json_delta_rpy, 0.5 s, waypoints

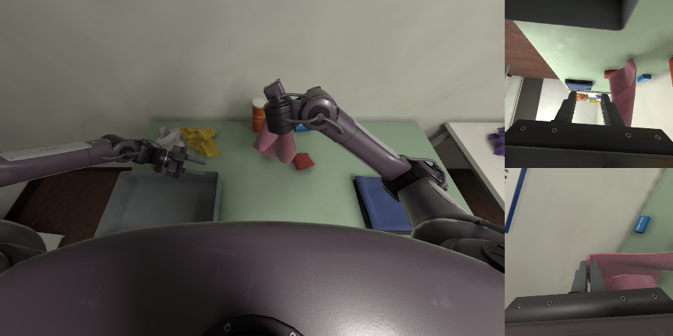R 583 -89 481, 88 -13 -46, -46 -51 -73, 4. L 433 204 259, 0 -82 -57, 100 0 0, 40. Base. Head 0 62. Camera 121 2 854, 47 0 -88, 0 -100 0

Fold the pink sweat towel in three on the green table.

{"right": {"position": {"x": -1.4, "y": 4.6, "z": 2.4}, "rotation": {"roll": -18.4, "pitch": 3.9, "yaw": 3.3}, "grip": 0.00}}
